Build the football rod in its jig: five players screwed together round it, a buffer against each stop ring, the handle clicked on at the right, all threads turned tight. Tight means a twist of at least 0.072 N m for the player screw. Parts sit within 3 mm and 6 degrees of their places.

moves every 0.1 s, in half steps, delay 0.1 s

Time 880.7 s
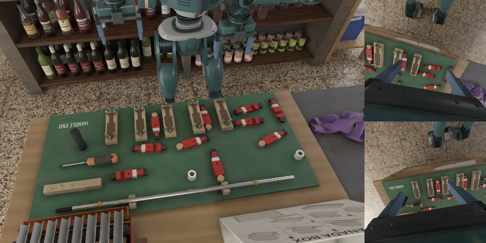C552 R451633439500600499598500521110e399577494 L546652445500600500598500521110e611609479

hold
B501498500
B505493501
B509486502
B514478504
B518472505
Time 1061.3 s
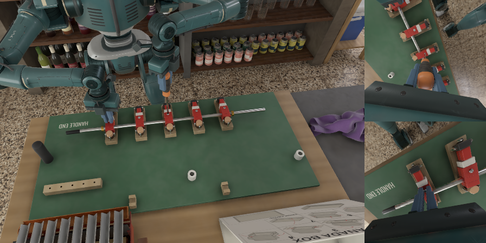C552 R432695401500600500598500481008e357638404 L487657411500600500557500582029e543612459

R498502500500626500500 L502508498500626500500
R500502500500624500500 L502508498500626500500
R500502500500624500500 L500508498498628500500
R500502500500624500500 L500508498500628500500e502508500
R500502502500626500500 L500506498500612500500e504504503
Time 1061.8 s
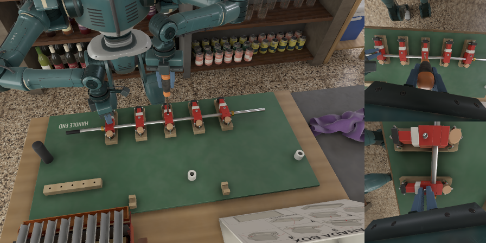C552 R432695401500600500526500403008e357641405 L488657411500600500599500486029e543615459

R500502502500626500500 L500498498500528500500
R502502502500626500500 L500492500500438502500
R502502502500624500500 L498490500498388502500
R502502500500626500500 L498494502498376500500
R502502500500624500500 L500498502500376500500e500486502
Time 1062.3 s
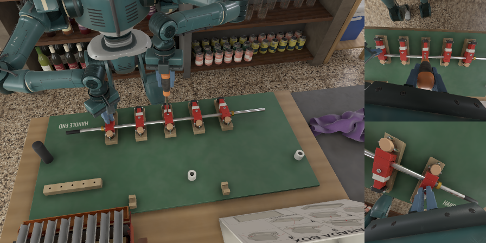C552 R432695401500600500424500435008e358645406 L488656411500600499600500507029e543614459

R502502500500624500500 L500500500500376502500
R504502501500626500500 L500500500500376502500
R504502499502626500500 L498500500502376500500
R502500498502624500500 L498498500502376500500e496484499
R502502498500624500500 L498500498500374500500
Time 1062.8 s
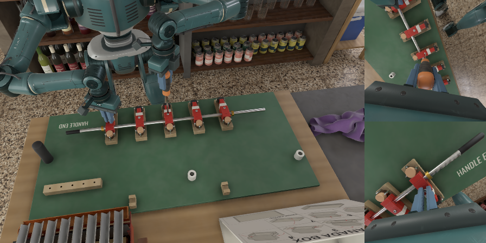C552 R432695401500600500404500529008e359650408 L487656411500600500548500588029e543612459

R502502498500624500500 L500500498498376500500
R503500496500610500510 L500500498500374500500
R502500498500526498508 L500500498500376500500
R502498498500436498500 L500500498500376500500e498484502
R500498502500388500500 L500500498500374500500
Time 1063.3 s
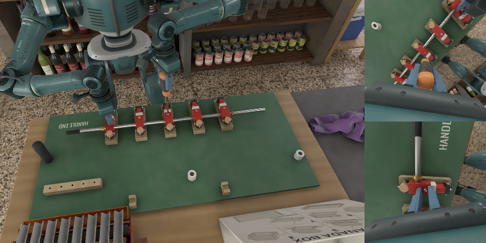C552 R433695401500600500459500591015e360655409 L487656410500600500442500582029e543609460

R500498502500376500500 L500500498500374502500
R500500502500376500500 L500500500500376500500
R498500500500376500500 L502500500500376500500e497482504
R498500500500376500500 L500498500500376500500
R498500502500376500500 L502500498500374500500
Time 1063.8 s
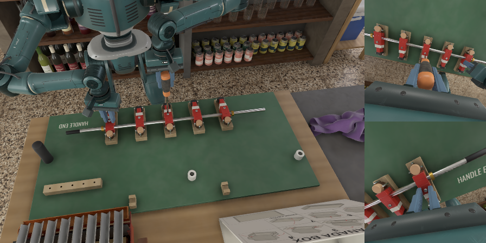C552 R432695401500600500400500498016e359649407 L487656410500600500404500473029e543605460

R500500502500378500500 L502500498500376500500
R498500500500376500500 L502504500500374500500
R498500498500376498500 L502508502500374500500e497484504
R498500500500376498500 L502512502500392500500
R498500500498378500500 L500510500500476500500
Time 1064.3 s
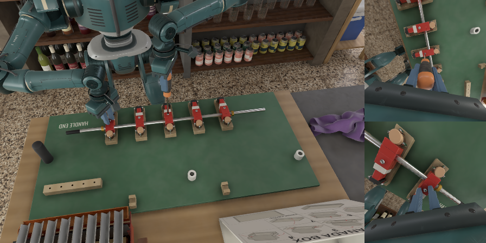C552 R432695401500600500457500410016e358645406 L488657410500600500482500402029e542602461

R500502498500378500500 L498510500500566500500
R500500498500376500500 L498508498500614500500
R500500498500376500500 L498508500500624500500
R500500498500378500500 L498508500500626500500
R500500498500378500500 L498508500502628500500e504516499
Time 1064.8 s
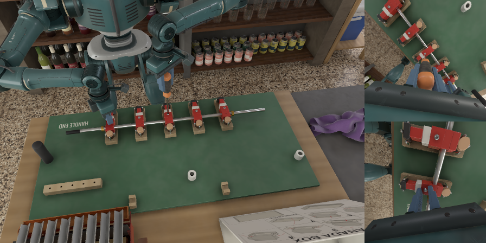C552 R432695401500600499562499421016e357641405 L487657410501600500426500433029e542603461

R500502498500376500500 L500508500502628500500e502514498
R500504498500374500500e499482496 L500508502500630500500e504514499
R500502498500376500500 L500508502500628500500e504516499
R500502498500386500500 L500508500502620500500e504518499
R500502498500426500500 L500508500502578500500e500510498
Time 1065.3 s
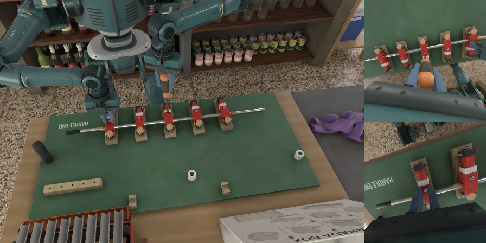C552 R432695401501600499600499508016e357637404 L487657410500600499404501527029e543606460

R500502498500470500500 L500508500500532500500e502506500
hold
hold
R502502500500452500500 L500508500502552500500
R502502500500418500484 L500508500500602500500
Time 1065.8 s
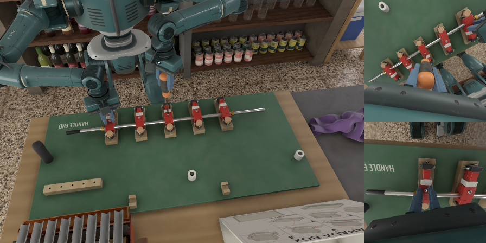C552 R432695400501600500590500543015e357636404 L487657410500600499420501559029e543607460

R502502498500476500500 L502508502500624500500
R500502498500564500500 L502508500500626500500
R498502498500614500500 L502508500500628500500
R498502498500624500500 L502508500500628500500e502510500
R498502500500624500500 L502508500500628500500
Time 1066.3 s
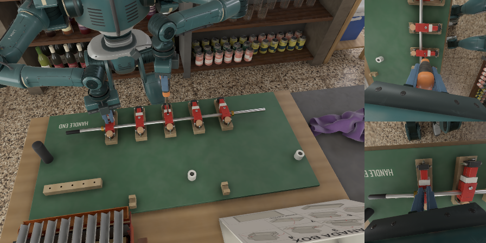C552 R432695401501600500598500520008e358636404 L487657411500600500515500599029e543611459

R498502500500624500500 L502508500500626500500
R498502500500624500500 L502508498500628500500
R498502500500624500500 L502508498500626500500
R498502500500626500500 L502508498500628500500
R500502502500624500500 L500508498498628500500e502510500
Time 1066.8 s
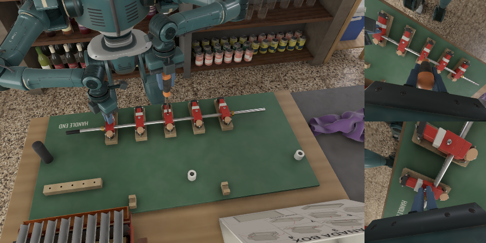C552 R432695401500600500561500421008e357640405 L488657411500600500595500530029e544613459

R500502502500622500500 L500508498500628500500e498506498
R500502502500624500500e500508502 L500506498500618500500e500506500
R502502500500624500500 L500498498500562500500
R502502500500624500500 L500492500500500500500
R502502500500624500500 L500490500500456502500
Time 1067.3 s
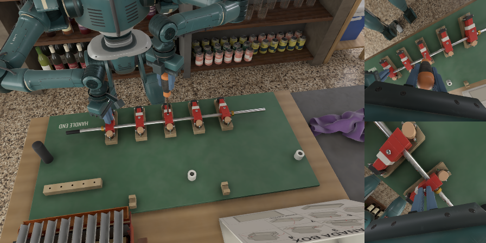C552 R432695401500600500457500410008e358643405 L488657411500600500587500450029e543614459

R502502500500622500500 L500494500498430500500
R502502500500622500500 L500498500500408500500
R502502500500624500500 L498500500500392500500
R502502498502624500500 L498500500500384500500
R502502498500624500500 L498500502500382500500e501484504
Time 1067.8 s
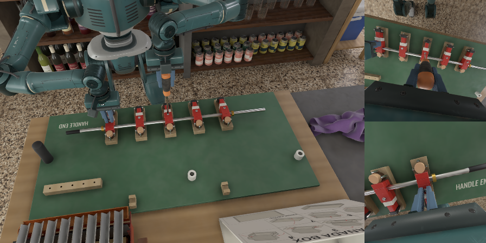C552 R432695401500600500400500498008e358648407 L488656411500600500597500523029e543613459

R502502498500624500500 L498500502500382502500
R502502498500622500500 L500500500500382502500
R503500496500622500500 L500500498500384500500
R503500496500616500510 L500500498500384500500
R503500496500576498508 L498500498500382500500
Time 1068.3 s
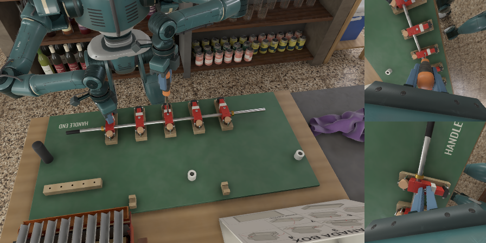C552 R432695401500600500452500588009e359653409 L487656411500600500528500596029e543610460

L500500500500380500500e498484502
R500500500500506500500 L500500500500382500500
L498500500500384500500
L500502498500384500500
L500502498500382500500
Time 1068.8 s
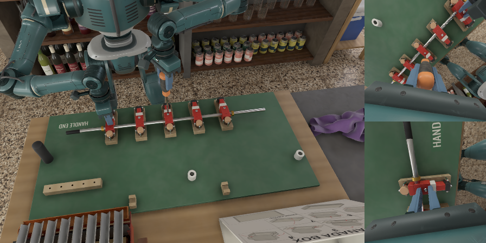C552 R433695401500600500474500597016e360655409 L487656410500600500430500572029e543607460

L500508498500382500500e498486502
R500498500 L500512498500398500500
R498482498500498498500 L500510500500478500500
R496462491503498494500 L500510502500566500500
R486450465508494481500 L500510502500612500500
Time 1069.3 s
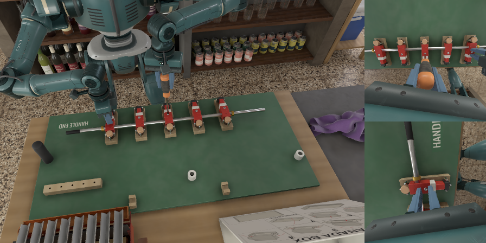C552 R432692400501600500473500596016e360655409 L487657410500600500402500519029e542605460

R477446439515488466534 L500510502500622500500
R467444418519484455500 L500508502500626500500
R462440411519482451500 L500508500500628500500e500510498
R460440411519482451500 L502508500500626500500
R463442416519482453500 L502508500500624500500
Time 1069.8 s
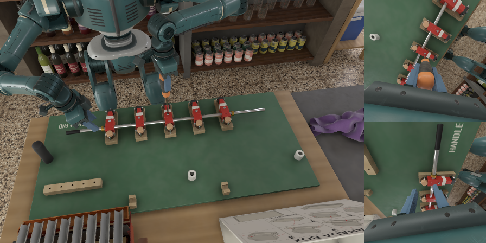C552 R425677383534593516461498592043e347650412 L487657410500600500470500595029e543609460

R472456434513486462500 L502508500500626500500
R482468454509490473500 L502508500500628500500
R490484476505494487500 L502508500500628500500
L502508500500626500500e502510500
L502508500500628500500e502508500
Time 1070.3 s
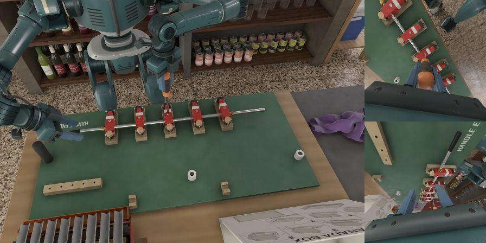C552 R419668370554579529452500588050e346648411 L487657411500600500571500571029e543612459

L502508498500628500500e502510500
L502508498500628500500e502510500
L500508498500618500500e500512498
L500508498498580500500
hold
